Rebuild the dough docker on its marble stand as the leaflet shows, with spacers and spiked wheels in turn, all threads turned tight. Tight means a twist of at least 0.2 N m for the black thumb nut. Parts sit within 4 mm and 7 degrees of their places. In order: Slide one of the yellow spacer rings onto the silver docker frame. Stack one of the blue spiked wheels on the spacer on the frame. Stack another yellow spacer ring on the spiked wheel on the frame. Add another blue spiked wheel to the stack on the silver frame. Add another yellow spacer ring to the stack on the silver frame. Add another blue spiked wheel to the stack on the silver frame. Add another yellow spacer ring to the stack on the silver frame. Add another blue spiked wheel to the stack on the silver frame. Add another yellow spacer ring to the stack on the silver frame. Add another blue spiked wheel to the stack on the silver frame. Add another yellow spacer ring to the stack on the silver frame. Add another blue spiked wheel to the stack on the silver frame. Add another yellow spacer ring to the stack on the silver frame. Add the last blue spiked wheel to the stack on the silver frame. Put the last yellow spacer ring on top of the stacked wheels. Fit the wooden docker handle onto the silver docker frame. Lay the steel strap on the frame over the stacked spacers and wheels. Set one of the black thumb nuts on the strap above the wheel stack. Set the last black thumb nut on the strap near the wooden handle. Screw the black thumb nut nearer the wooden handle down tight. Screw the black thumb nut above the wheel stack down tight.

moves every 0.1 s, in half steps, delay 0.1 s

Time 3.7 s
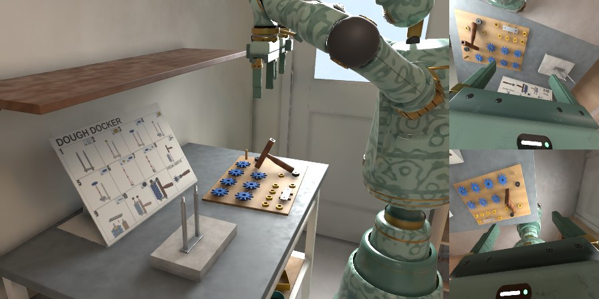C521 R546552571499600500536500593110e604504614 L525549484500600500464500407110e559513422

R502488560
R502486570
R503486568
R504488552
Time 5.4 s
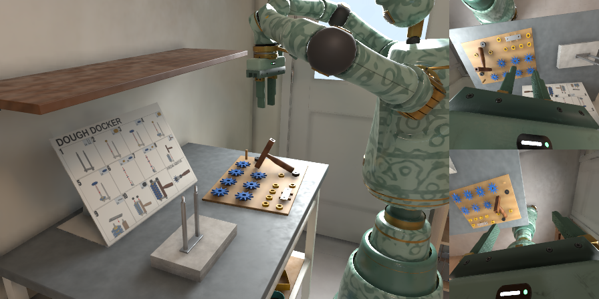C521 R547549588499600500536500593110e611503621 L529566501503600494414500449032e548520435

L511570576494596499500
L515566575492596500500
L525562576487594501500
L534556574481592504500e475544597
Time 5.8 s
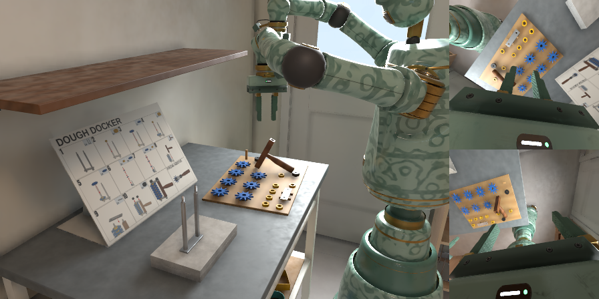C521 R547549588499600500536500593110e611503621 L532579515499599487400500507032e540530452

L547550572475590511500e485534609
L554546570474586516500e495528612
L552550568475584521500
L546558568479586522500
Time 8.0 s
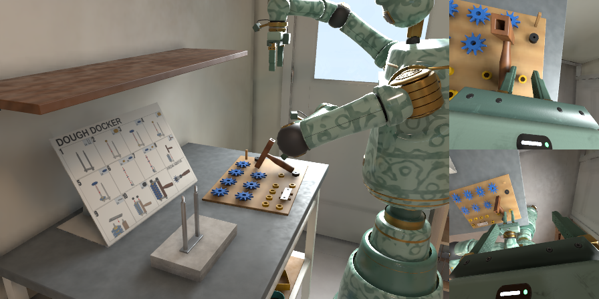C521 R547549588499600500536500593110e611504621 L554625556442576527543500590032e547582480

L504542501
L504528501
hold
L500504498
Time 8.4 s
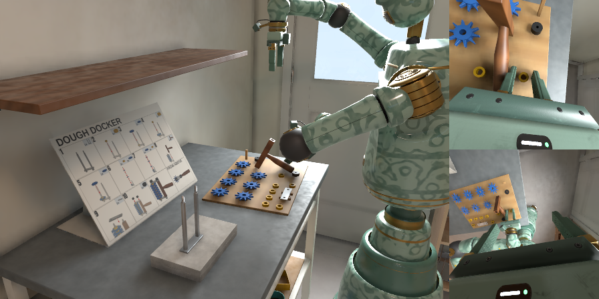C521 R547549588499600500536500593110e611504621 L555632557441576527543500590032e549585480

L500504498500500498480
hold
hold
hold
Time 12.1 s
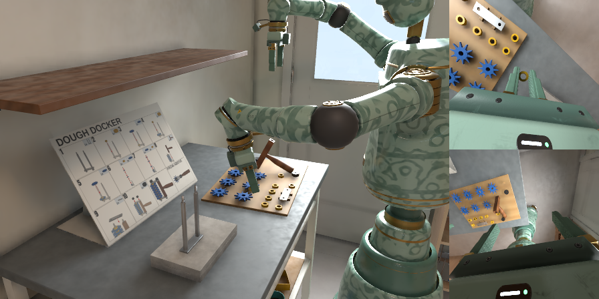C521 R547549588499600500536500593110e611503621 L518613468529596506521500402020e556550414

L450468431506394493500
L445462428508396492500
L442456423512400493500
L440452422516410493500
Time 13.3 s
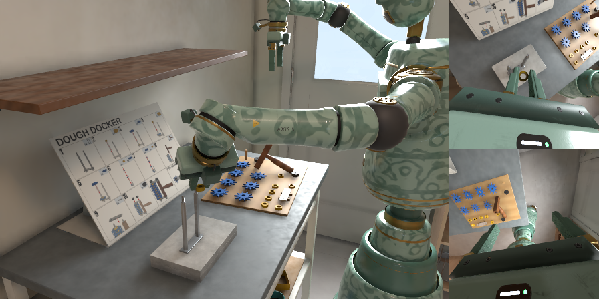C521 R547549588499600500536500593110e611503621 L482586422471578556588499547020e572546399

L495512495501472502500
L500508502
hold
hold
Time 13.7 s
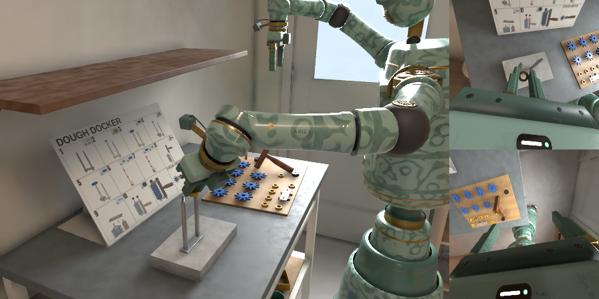C521 R547549588499600500536500593110e611503621 L481587421461577551579499561020e575547397

hold
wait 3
L500500502
L495500503
L492502506
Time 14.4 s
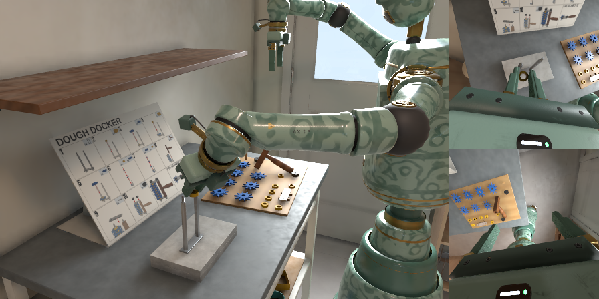C521 R547549588499600500536500593110e611503621 L480588421461577551579499561020e575547397

L490502508
L492502508
L492500506
L492502506498498501500
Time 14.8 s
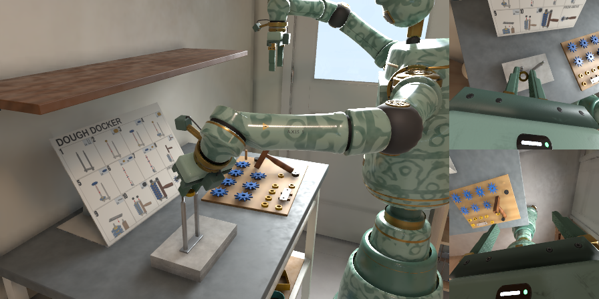C521 R547549588499600500536500593110e611503621 L478588423461577551579499561020e573547399

L492502506
L492502506500500500500
L490500506
L490500508
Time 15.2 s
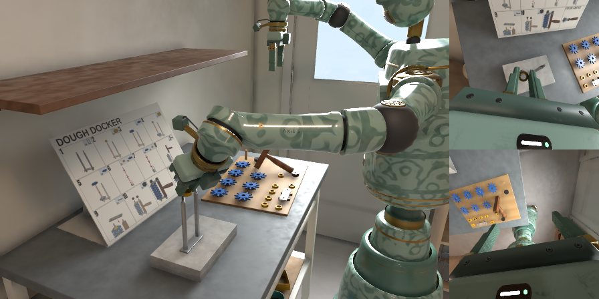C521 R547549588499600500536500593110e611503621 L476589424461577551579500561020e571547400

L492502508
L492502506
L492502506
L495502503
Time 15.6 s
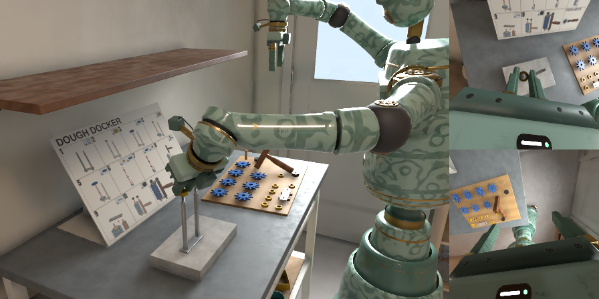C521 R547549588499600500536500593110e611503621 L474589426461577551579500561020e569547401

L500504500
L502504500
L502504500
L502506500
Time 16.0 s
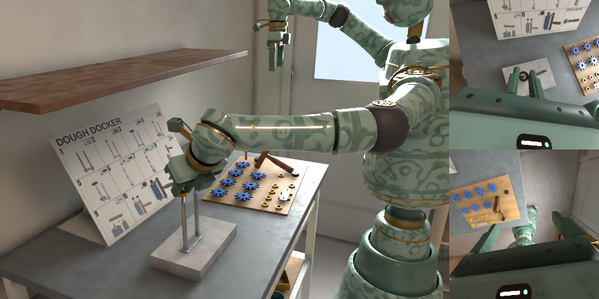C521 R547549588499600500536500593110e611503621 L474590426461577551579500561020e569548401

L500510500
L500512498
L502512499
L502510500
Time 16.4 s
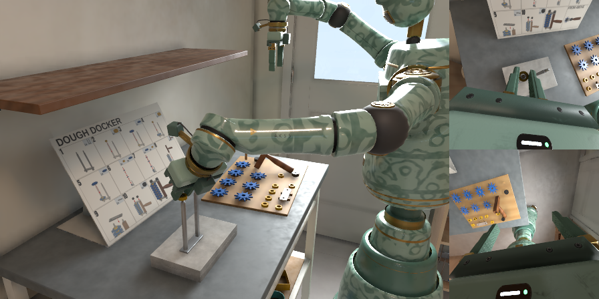C521 R547549588499600500536500593110e611503621 L474593426461577551579500561020e569548401

L502510500
L500510500
L500510500
L502510500
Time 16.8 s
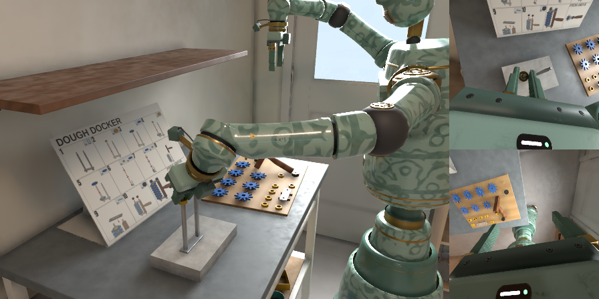C521 R547549588499600500536500593110e611503621 L474595426461576551579500561020e569549402

L500498500500500500500
L500500500
hold
hold
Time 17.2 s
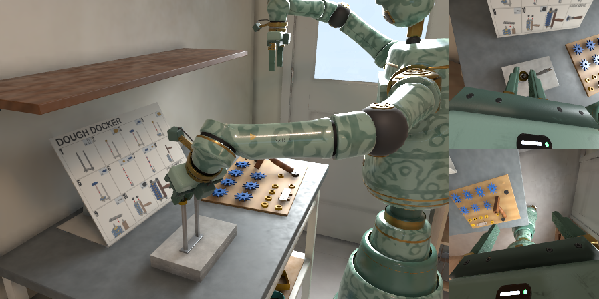C521 R547549588499600500536500593110e611503621 L474595426461576551579500561020e569549402

hold
hold
hold
L502498500498500500500
L502496500
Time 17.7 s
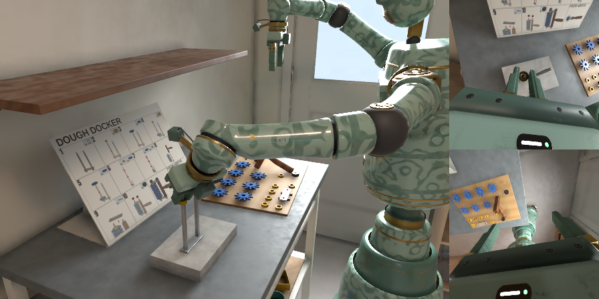C521 R547549588499600500536500593110e611503621 L474595426461577550579500561020e569549401

L498496500
L496496499
L496498499
hold
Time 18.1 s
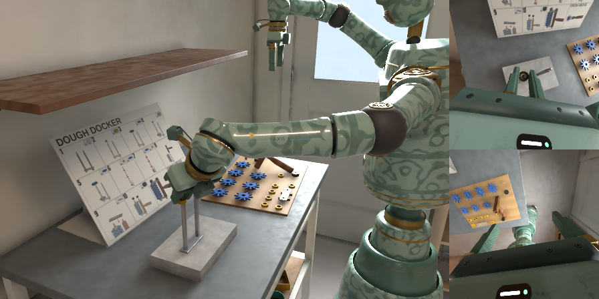C521 R547549588499600500536500593110e611503621 L473594426461577551579500561020e568548402

L500502500
L502508500
L502510500
L500500500
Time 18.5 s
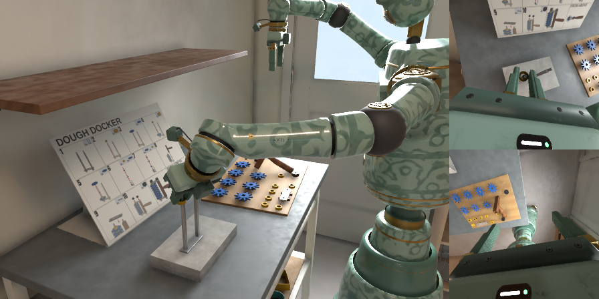C521 R547549588499600500536500593110e611503621 L474595426460576551579500562020e568549402

hold
hold
L502500499
hold
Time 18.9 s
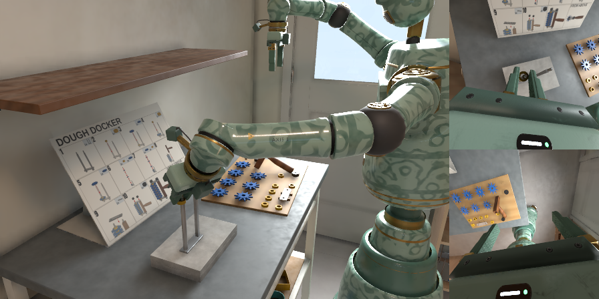C521 R547549588499600500536500593110e611503621 L474595426461577551579500561020e568549402

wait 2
L500498500
L500496500
L498496500
L496496499
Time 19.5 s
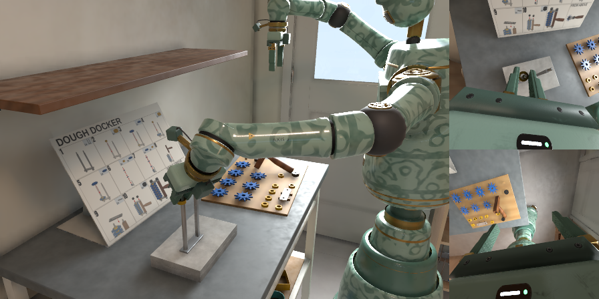C521 R547549588499600500536500593110e611503621 L473595426461577550579500561020e568549402

L496498499
hold
L500502498
L500506498
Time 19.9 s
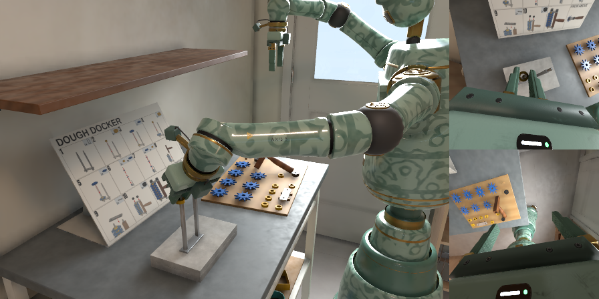C521 R547549588499600500536500593110e611503621 L473595426461577551579500561020e567549403

L500510498
L502510500
L500500500
hold
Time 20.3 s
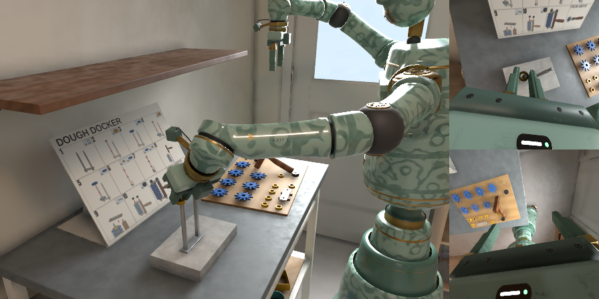C521 R547549588499600500536500593110e611503621 L473595426461577551579500561020e567549403

hold
hold
hold
hold
L500498498
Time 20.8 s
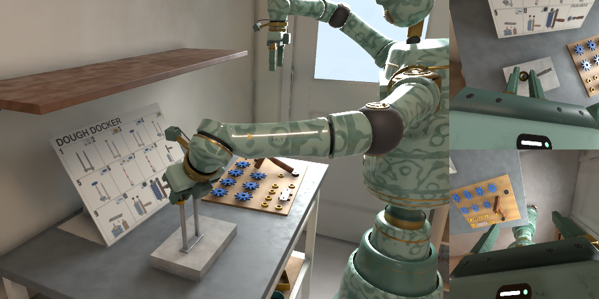C521 R547549588499600500536500593110e611503621 L473595426461577551579500561020e567549403

hold
L502496500
L508496502
L512496503
L512498503
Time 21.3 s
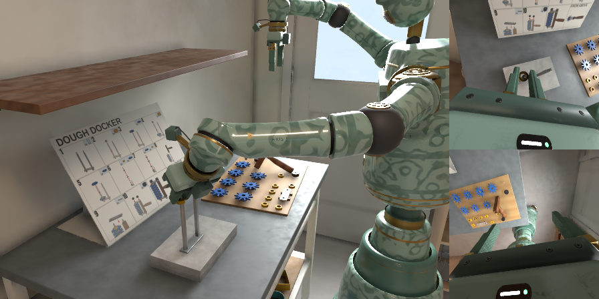C521 R547549588499600500536500593110e611503621 L474594426461577550579500561020e569549402

hold
L502502500
L500506500
L500510500
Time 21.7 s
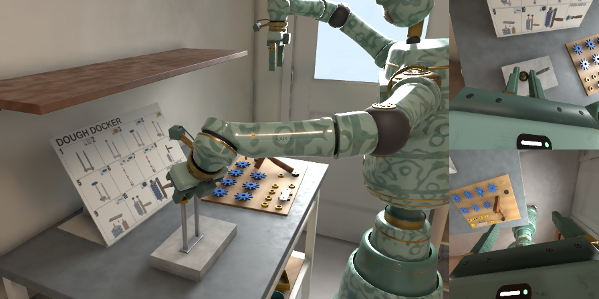C521 R547549588499600500536500593110e611503621 L475595426461577550579500561020e569549401

L502508500
L502504500
hold
hold
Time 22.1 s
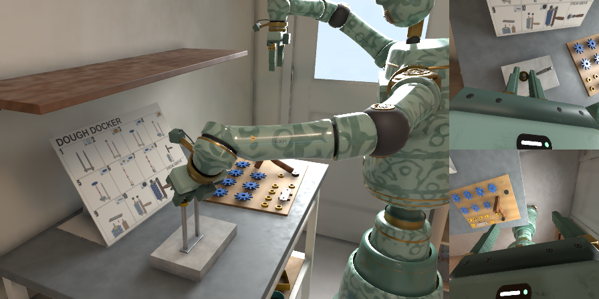C521 R547549588499600500536500593110e611503621 L475596426461577551579500561020e569549401

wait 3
L502498500
hold
hold
L502508500
L502520500
L500540500
L500558498
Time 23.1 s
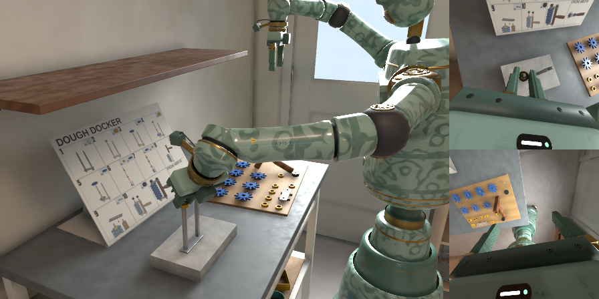C521 R547549588499600500536500593110e611503621 L475600426461577551579500561020e569550401

L502576499
L502586499
L500582500
L500570498
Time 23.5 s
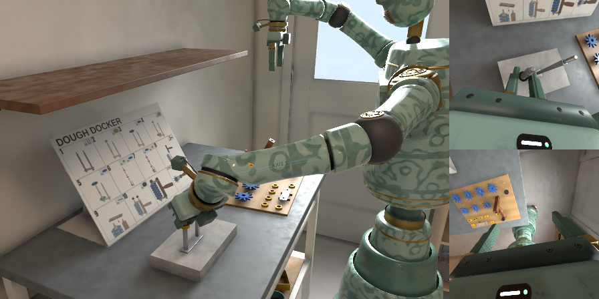C521 R547549588499600500536500593110e611503621 L475615426461577551579500561020e566555404

L502548499
L502528500
L502514499
L502506499500500500510
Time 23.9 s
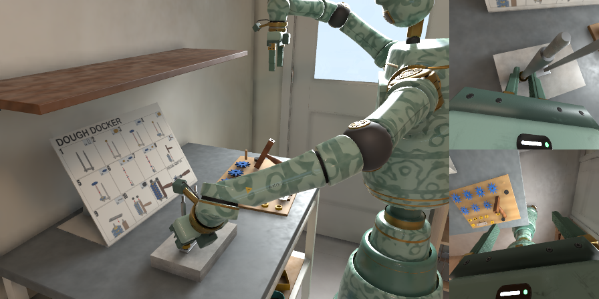C521 R547549588499600500536500593110e611503621 L475625426460577551579500561020e565558406

L502500499500500500509
hold
L500498500
hold
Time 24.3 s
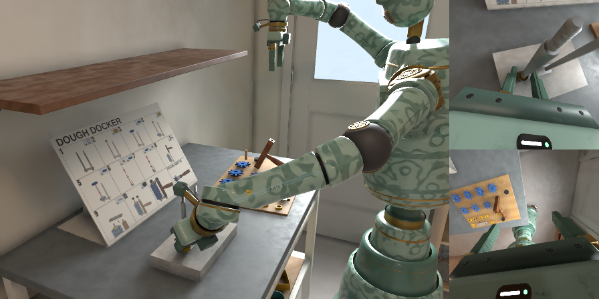C521 R547549588499600500536500593110e611503621 L475625426460577551579500562029e565558406

hold
hold
L508494494500502500500
L518490486
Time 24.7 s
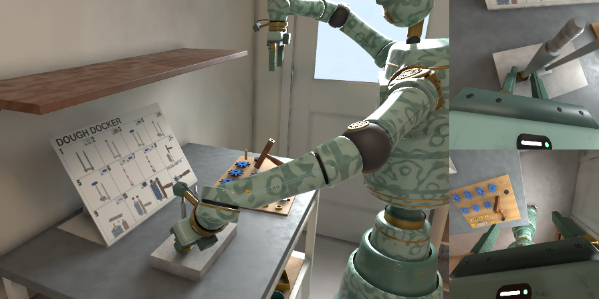C521 R547549588499600500536500593110e611503621 L475625426461577551579500561029e565558406

L538482480498504500500
L557474485497508497537
L573470515
L576472553499504498500
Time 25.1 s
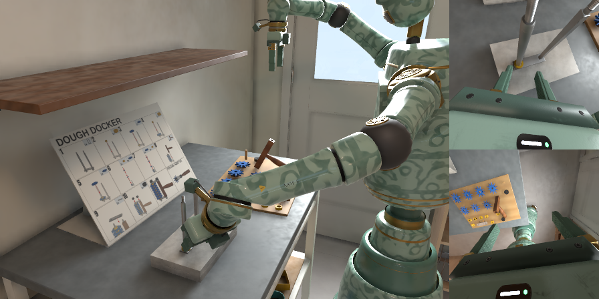C521 R547549588499600500536500593110e611503621 L485621424463578551581500558066e574553398

L570476580497506497500
L557480591497510497500
L542486600497518497500
L531492606499526496500
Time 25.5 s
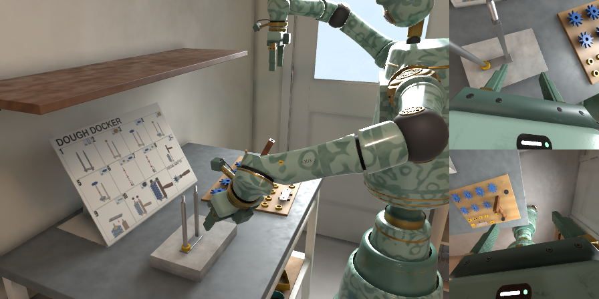C521 R547549588499600500536500593110e611503621 L498616445469580551586501550066e581548394

L517496611499532498500
L509500611499534498500
L501500611499538498500
L495502610496540499500
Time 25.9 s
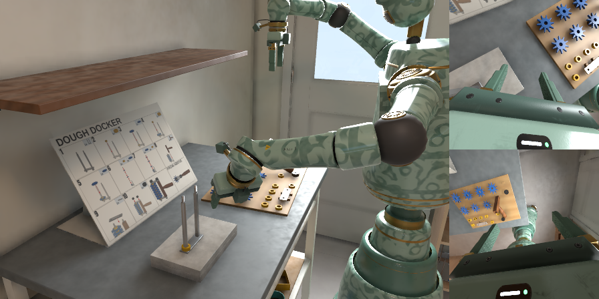C521 R547549588499600500536500593110e611503621 L500616465482581556595500530066e572553400

L491504609496538499500
L492506607496536499500
L492510607496536499500
L489514602496534501500
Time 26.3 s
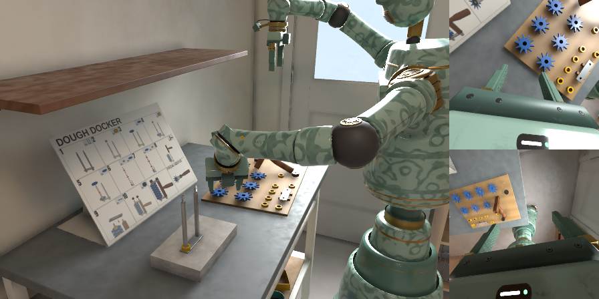C521 R547549588499600500536500593110e611503621 L498618487498583556600500503066e557559414

L487518591496528501500
L489524573496522501500
L493526546496516501500
L497522520498510501500
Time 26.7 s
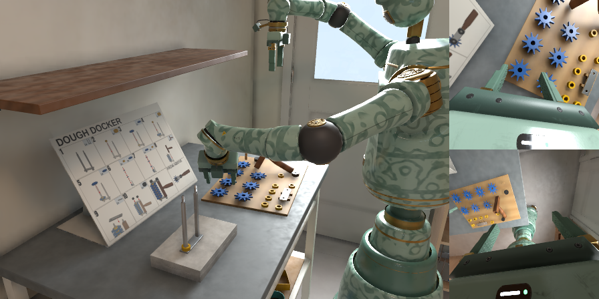C521 R547549588499600500536500593110e611503621 L496623503508585553599500486066e548564428

L501512504
L502504500
L500500500500500500500
hold
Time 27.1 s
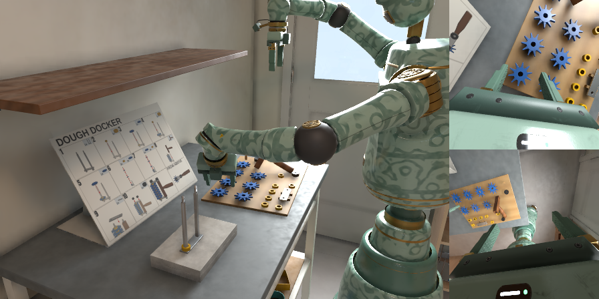C521 R547549588499600500536500593110e611503621 L496625503509585552599500484066e547565430

hold
hold
L500506500
L498516501500502500500
L495528503
